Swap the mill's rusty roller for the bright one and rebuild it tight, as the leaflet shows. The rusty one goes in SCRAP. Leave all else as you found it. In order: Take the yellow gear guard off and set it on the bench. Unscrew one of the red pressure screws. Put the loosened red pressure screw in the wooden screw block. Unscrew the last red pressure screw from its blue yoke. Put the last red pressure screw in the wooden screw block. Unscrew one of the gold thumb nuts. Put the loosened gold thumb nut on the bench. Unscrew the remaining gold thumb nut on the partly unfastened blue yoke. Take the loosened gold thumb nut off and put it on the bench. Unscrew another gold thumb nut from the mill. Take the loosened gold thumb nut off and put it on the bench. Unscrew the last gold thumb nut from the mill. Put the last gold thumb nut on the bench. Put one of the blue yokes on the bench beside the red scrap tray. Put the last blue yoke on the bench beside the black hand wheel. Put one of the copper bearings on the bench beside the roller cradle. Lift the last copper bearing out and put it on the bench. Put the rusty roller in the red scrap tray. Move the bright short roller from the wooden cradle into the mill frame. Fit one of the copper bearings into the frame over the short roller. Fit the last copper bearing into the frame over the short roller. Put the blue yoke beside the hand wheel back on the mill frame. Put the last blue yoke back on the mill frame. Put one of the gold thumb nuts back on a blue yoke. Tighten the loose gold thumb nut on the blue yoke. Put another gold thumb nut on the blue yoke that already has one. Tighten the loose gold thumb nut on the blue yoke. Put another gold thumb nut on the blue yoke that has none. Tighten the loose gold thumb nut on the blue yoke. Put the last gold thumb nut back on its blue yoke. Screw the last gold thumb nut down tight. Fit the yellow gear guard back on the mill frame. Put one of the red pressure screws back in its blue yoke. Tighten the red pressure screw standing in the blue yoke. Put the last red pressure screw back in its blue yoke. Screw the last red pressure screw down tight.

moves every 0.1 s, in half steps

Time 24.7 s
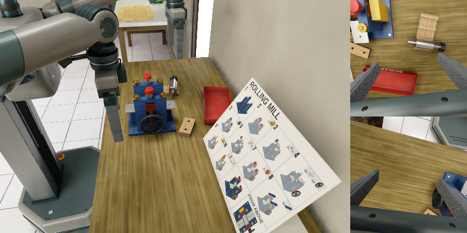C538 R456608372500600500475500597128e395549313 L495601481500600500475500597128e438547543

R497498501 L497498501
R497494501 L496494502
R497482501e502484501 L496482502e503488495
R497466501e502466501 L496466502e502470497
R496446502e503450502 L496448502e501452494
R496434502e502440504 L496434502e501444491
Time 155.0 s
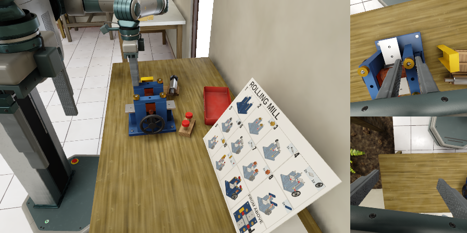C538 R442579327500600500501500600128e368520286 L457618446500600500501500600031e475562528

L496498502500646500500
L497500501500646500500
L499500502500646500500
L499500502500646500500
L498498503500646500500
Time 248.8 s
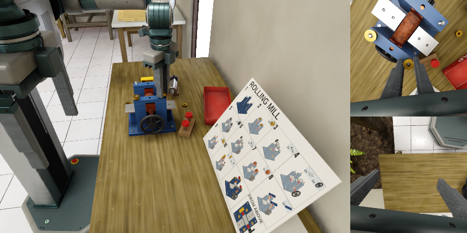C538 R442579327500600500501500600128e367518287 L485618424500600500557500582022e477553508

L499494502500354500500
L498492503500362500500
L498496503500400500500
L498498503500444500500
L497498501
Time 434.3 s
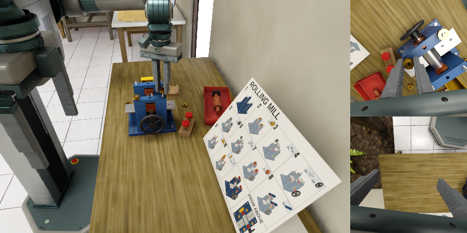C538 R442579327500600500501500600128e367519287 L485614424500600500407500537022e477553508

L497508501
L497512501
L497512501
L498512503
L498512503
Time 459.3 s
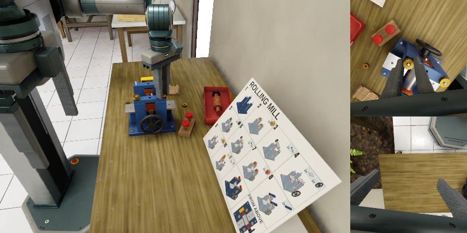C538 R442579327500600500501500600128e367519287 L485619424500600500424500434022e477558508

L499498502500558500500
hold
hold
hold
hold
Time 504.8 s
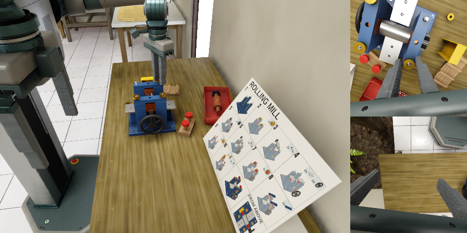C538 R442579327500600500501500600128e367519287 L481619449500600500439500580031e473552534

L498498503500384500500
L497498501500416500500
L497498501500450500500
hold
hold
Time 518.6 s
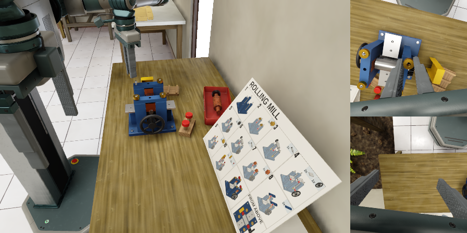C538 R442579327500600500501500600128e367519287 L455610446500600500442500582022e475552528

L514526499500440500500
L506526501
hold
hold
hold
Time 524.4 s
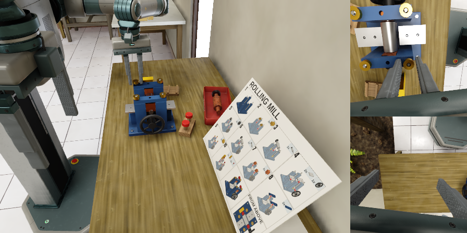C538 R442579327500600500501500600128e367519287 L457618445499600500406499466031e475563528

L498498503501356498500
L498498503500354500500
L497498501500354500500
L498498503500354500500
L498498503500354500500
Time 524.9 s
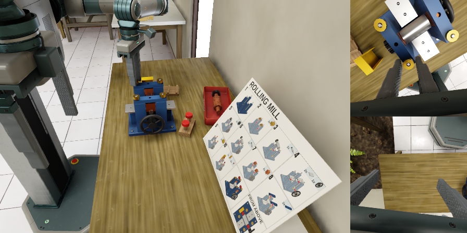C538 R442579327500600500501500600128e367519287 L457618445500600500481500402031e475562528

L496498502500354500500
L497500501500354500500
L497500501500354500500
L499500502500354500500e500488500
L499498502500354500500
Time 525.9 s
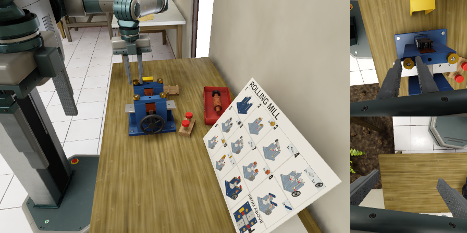C538 R442579327500600500501500600128e367519287 L457618446500600500598500519031e475559528

L497498501500354500500
L497498501500354500500
L497498501500354500500
L499498502500354500500
L498498503500354500500
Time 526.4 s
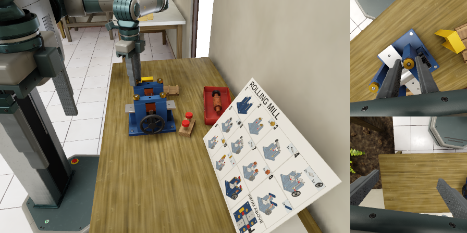C538 R442579327500600500501500600128e367519287 L457618445500600500525500597031e475558528

L498498503500354500500
L496498502498360499500
L497498501498384499500
L497498501498416499500
L499498502500450500500
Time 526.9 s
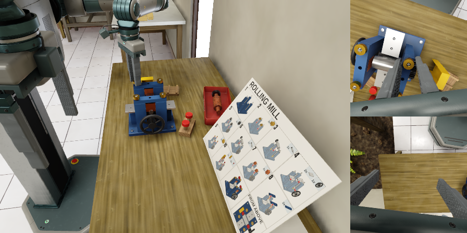C538 R442579327500600500501500600128e367519287 L457618446500600500439500580031e475557528

hold
hold
L499500502500498500487
hold
hold
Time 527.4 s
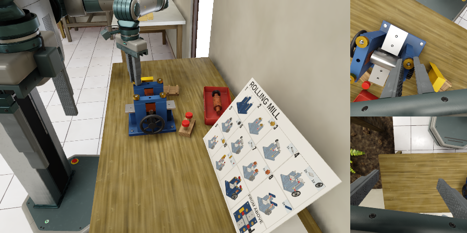C538 R442579327500600500501500600128e367519287 L457618446500600500431500573022e475557528

hold
L497500501500508500500
L497500501500548500494
L497500501500592500500
L497500501500628500500
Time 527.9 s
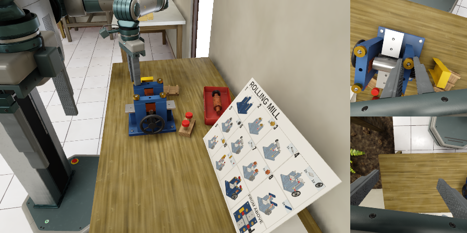C538 R442579327500600500501500600128e367519287 L457618446500600500455500589022e475558528

L497500501500642500500
L497500501500648500500
L497500501500648500500
L497500501500648500500
L497500501500648500500
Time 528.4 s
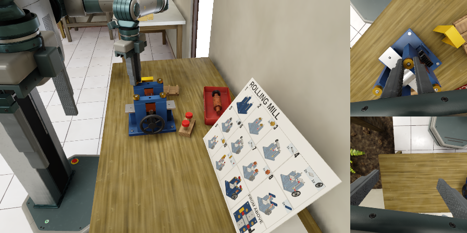C538 R442579327500600500501500600128e367519287 L457618446500600500554500584022e475559528

L497500501500648500500
L497500501500648500500
L499500502500648500500
L499500502500648500500
L499500502500648500500
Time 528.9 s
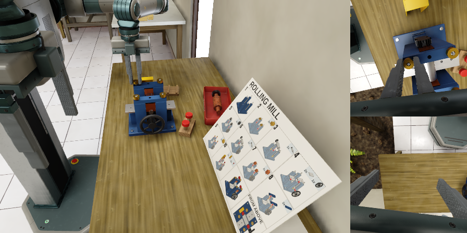C538 R442579327500600500501500600128e367519287 L457618446500600500600500506022e475561528

L499500502500648500500
L499500502500648500500
L499500502500648500500
L499500502500648500500e500498500
L499500502500648500500
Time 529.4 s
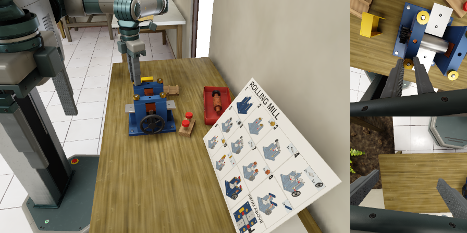C538 R442579327500600500501500600128e367519287 L457618446500600500546500411022e475562528

L499500502500648500500
L499500502500648500500
L499500502500648500500
L499500502500648500500
L499500502500648500500
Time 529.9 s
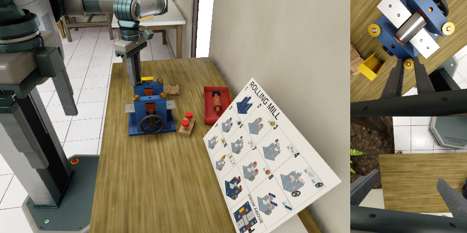C538 R442579327500600500501500600128e367519287 L457618446500600500447500415022e475562528

L499500502500648500500
L499500502500648500500
L499500502498642499500
L499500502498602499500
L497500501500558500500
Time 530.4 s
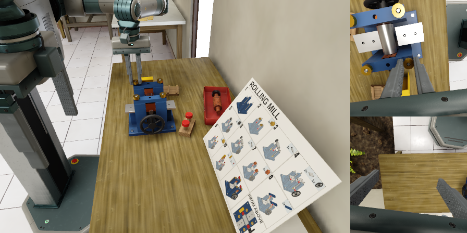C538 R442579327500600500501500600128e367519287 L457618446500600500400500492022e475563528

hold
hold
hold
hold
L499500502498454499510
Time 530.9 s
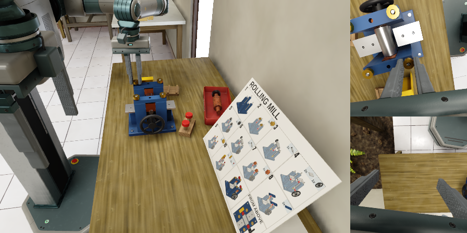C538 R442579327500600500501500600128e367519287 L457618446500600500400500497022e475563527

L499500502498408499509
L499500502500370500500
L496498502500358500500
L496498502500354500500
L496498502500354500500
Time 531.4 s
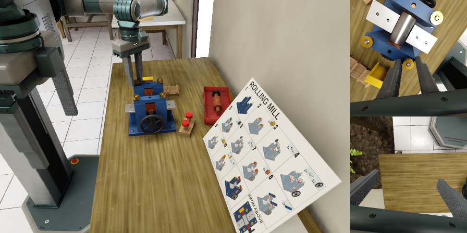C538 R442579327500600500501500600128e367519287 L457618445500600500440500420031e475563528

L499498502500354500500
L499498502500354500500
L499498502500354500500
L498498503500354500500e500490500
L498498503500354500500
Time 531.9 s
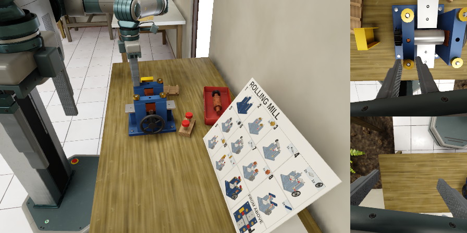C538 R442579327500600500501500600128e367519287 L457618446500600500538500407031e475562528

L496498502500354500500
L497498501500354500500
L497498501500354500500
L499498502500356500500
L499498502500356500500
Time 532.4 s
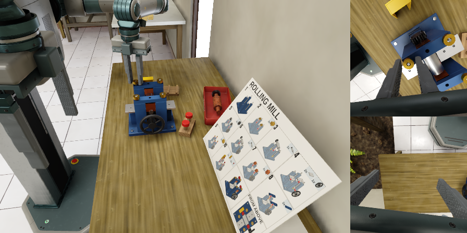C538 R442579327500600500501500600128e367519287 L457618446500600500597500475031e475561528

L499498502500354500500
L496498502500354500500
L496500502500354500500
L496500502500354500500
L499500502500354500500
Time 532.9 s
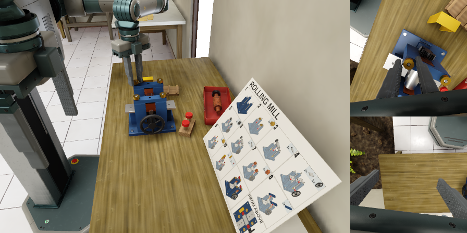C538 R442579327500600500501500600128e367519287 L457618446500600500564500577031e475560528

L499498502500354500500
L499498502500354500500e501490503
L497498501500354500500
L496498502500354500500
L496498502498360499500
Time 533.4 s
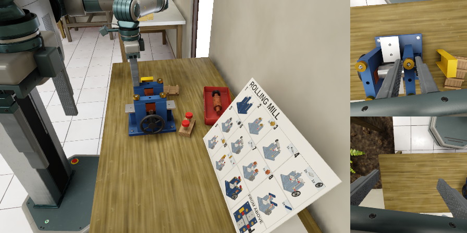C538 R442579327500600500501500600128e367519287 L457618446500600501477499597031e475558528

L498498503498384499500
L499498502498416499500
L499498502500450500500
hold
hold
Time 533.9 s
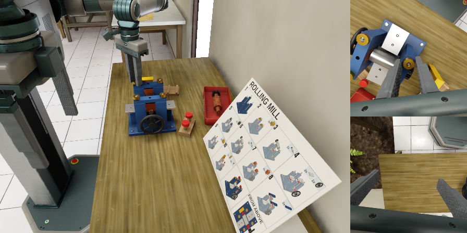C538 R442579327500600500501500600128e367519287 L457618446500600500427500569031e475557528

L497498501500500500487
hold
hold
hold
L499498502498508499494
L499498502498546499500
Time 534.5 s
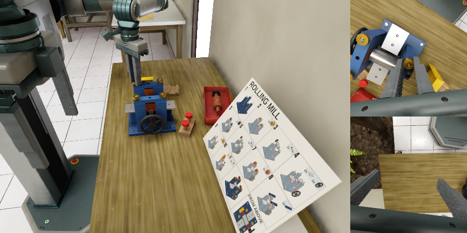C538 R442579327500600500501500600128e367519287 L457618446500600501428500569022e475557528

L499498502500590500500
L499500502500626500500
L497500501500642500500
L497500501500646500500
L497498501500648500500
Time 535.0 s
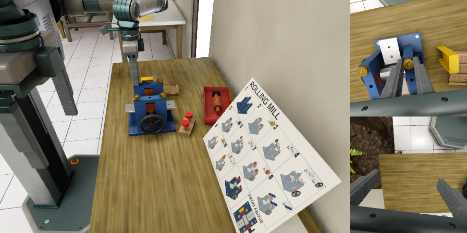C538 R442579327500600500501500600128e367519287 L457618446500600500488500599022e475559528

L497498501500648500500
L497500501500648500500
L497500501500648500500
L499500502500648500500
L499500502500648500500
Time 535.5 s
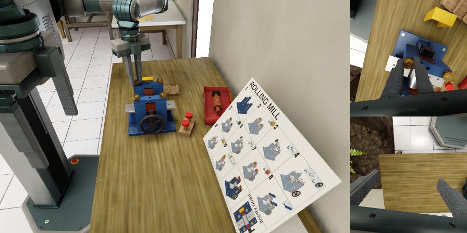C538 R442579327500600500501500600128e367519287 L457618446500600500586500552022e475560528

L499500502500648500500
L499500502500648500500
L499498502500648500500
L497498501500648500500
L497498501500648500500
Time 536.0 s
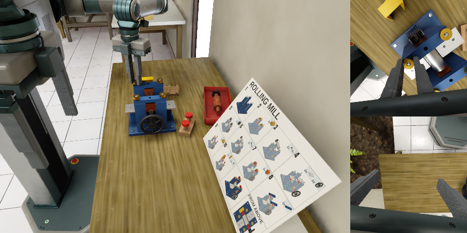C538 R442579327500600500501500600128e367519287 L457618446500600500592500461022e475561528

L497500501500648500500
L497500501500648500500
L497500501500648500500
L499500502500648500500
L499500502500648500500
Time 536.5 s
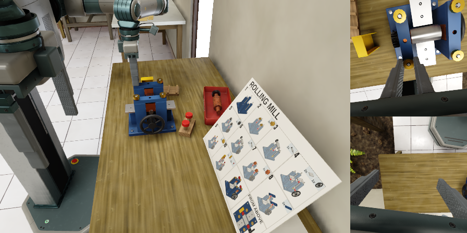C538 R442579327500600500501500600128e367519287 L457618446500600500513500401022e475562528

L499500502501648498500
L499500502501648498500
L499498502500648500500
L499498502500648500500
L499498502500642500500
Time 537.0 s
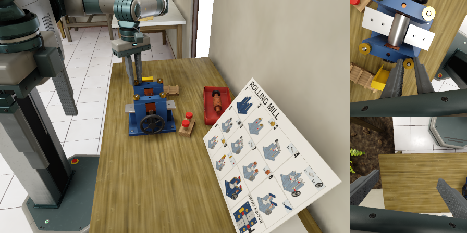C538 R442579327500600500501500600128e367519287 L457618446500600500415500447022e475563528

L499498502500602500500
L499498502500558500500
hold
hold
hold
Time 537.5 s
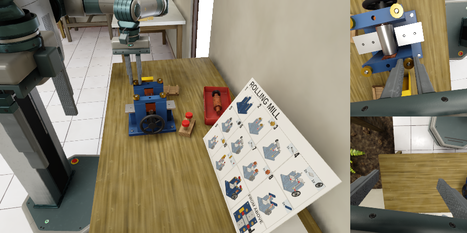C538 R442579327500600500501500600128e367519287 L457618446500600500400500491022e475563527

hold
L497498501500454500510
L497498501500408500509
L496500502500370500500
L498500503500358500500
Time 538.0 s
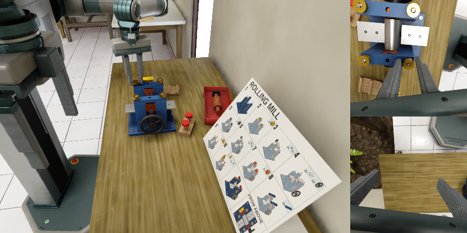C538 R442579327500600500501500600128e367519287 L457618445500600500407500463031e475563527

L498498503500356500500
L498498503500354500500
L499498502501354498500
L497498501501354498500e502490501
L497498501501354498500
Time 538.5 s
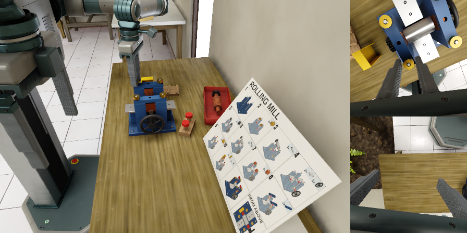C538 R442579327500600500501500600128e367519287 L457618446500600500483500401031e475562528

L496498502500354500500
L496498502500354500500
L498498503500354500500
L499498502500354500500
L499500502500354500500
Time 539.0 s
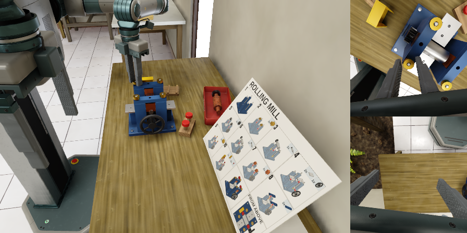C538 R442579327500600500501500600128e367519287 L457618446500600500582500443031e475561528

L497500501500356500500
L497498501500356500500
L497498501500354500500
L499498502500354500500
L498498503500354500500
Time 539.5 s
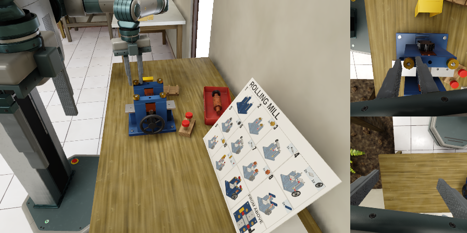C538 R442579327500600500501500600128e367519287 L457618445500600500591500541031e475560528

L498498503500354500500
L498498503500354500500
L498500503500354500500
L499500502500354500500
L497498501500354500500e500490496
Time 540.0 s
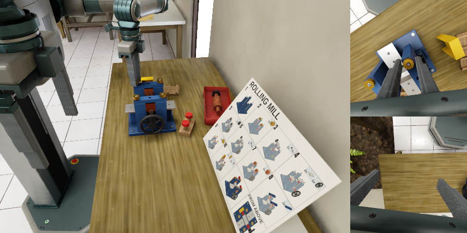C538 R442579327500600500501500600128e367519287 L457618446500600500522500598031e475560528

L497498501500354500500
L497498501500360500500
L496498502500384500500
L498498503500416500500
L498498503500452500500
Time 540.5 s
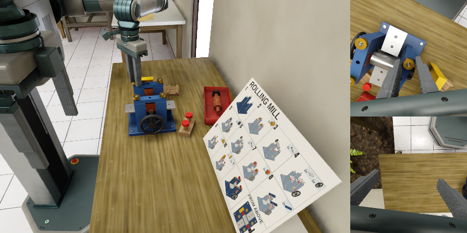C538 R442579327500600500501500600128e367519287 L457618446500600500430499571031e475558528

L499498502498476499500
hold
L499498502500498500487
hold
hold
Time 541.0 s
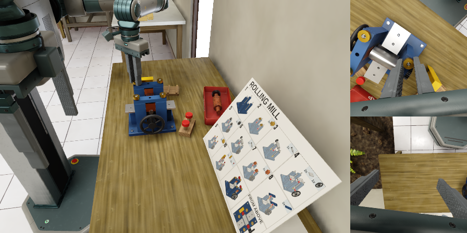C538 R442579327500600500501500600128e367519287 L457618446500600500423500563022e475558528

hold
L497500501500508500500
L497500501500546500494
L497500501500592500500
L497500501500628500500
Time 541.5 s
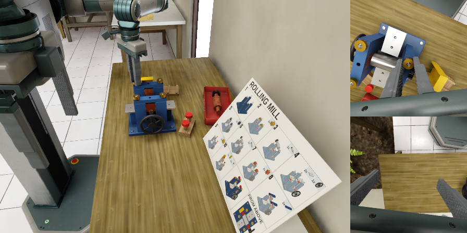C538 R442579327500600500501500600128e367519287 L457618446500600500444500583022e475558528

L497500501500642500500
L497500501500646500500
L497500501500648500500
L497500501500648500500
L497500501500648500500
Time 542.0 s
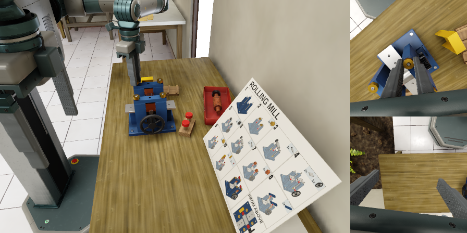C538 R442579327500600500501500600128e367519287 L457618446500600500543500590022e475560528

L497500501500648500500
L497500501500648500500
L499500502500648500500
L499500502500648500500
L499500502500648500500
